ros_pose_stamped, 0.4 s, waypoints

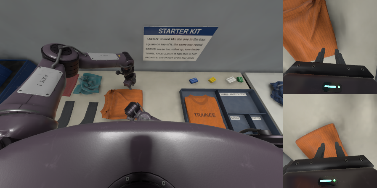R 303 50 130, 19 2 -98, -91 38 -17, 34. L 527 82 130, -2 -3 -100, 91 -41 0, 33. Base. Head 0 63. Camera 119 0 800, 45 0 -89, 0 -100 0
right_pose: {position: {x: 0.3028, y: 0.0502, z: 0.1299}, orientation: {x: -0.555, y: 0.826, z: -0.043, w: 0.086}}
right_gripper: {position: 0.0339}
left_pose: {position: {x: 0.5269, y: 0.0818, z: 0.1298}, orientation: {x: 0.838, y: 0.545, z: -0.014, w: 0.007}}
left_gripper: {position: 0.0332}
base: {forward: 0.0000, left: 0.0000, turn_left: 0.000}
head: {pan: -0.001, tilt: 1.100}

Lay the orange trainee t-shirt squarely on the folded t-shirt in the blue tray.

right_pose: {position: {x: 0.3063, y: 0.0372, z: 0.1367}, orientation: {x: -0.377, y: 0.921, z: -0.014, w: 0.096}}
right_gripper: {position: 0.0379}
left_pose: {position: {x: 0.5291, y: 0.0563, z: 0.1375}, orientation: {x: 0.935, y: 0.354, z: 0.005, w: -0.024}}
left_gripper: {position: 0.0382}
base: {forward: 0.0001, left: 0.0000, turn_left: 0.000}
head: {pan: 0.001, tilt: 1.099}
